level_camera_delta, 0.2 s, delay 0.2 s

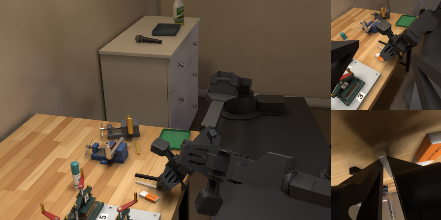R -40 776 1007, -57 77 29, -45 0 -89, 7. L 60 514 790, -33 38 86, 91 39 17, 66. Camera 792, -1 45 89, 100 3 0

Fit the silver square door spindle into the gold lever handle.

R500490501492502503493 L500500500500500500500
